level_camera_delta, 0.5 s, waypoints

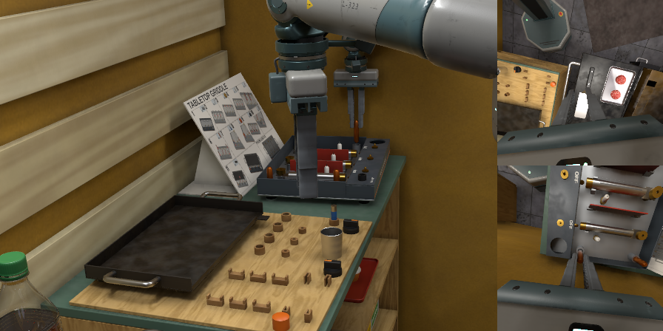R 299 555 2060, 0 100 0, -96 0 28, 15. L 62 329 908, 0 100 0, 3 0 -100, 28. Base. Camera 1528, -2 31 95, 100 6 0

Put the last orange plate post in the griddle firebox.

R500502498500500500485 L500500500 B500500500
